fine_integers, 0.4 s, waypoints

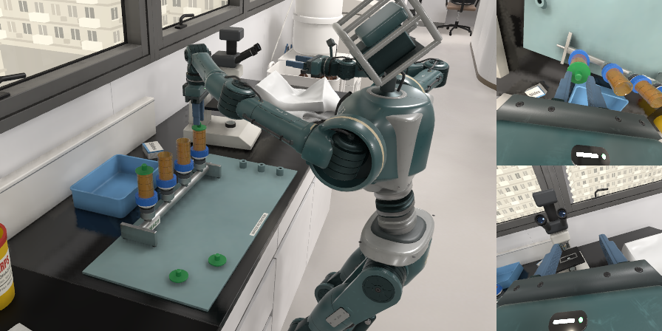R 496 -429 1191, 100 1 -1, 1 -100 1, 72. L 597 45 1087, 0 -1 -100, -30 95 -1, 28. Base. Camera -269 1227 1662, 44 -77 -45, -86 -51 3
49604,-42869,119143,22289,207,22074,7220,59745,4493,108687,4844,-31023,185,2833,0,0,0

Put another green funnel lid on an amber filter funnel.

49591,-42867,119140,22290,208,22073,7220,56136,8480,111258,4851,-31020,188,2925,3,-7,-1
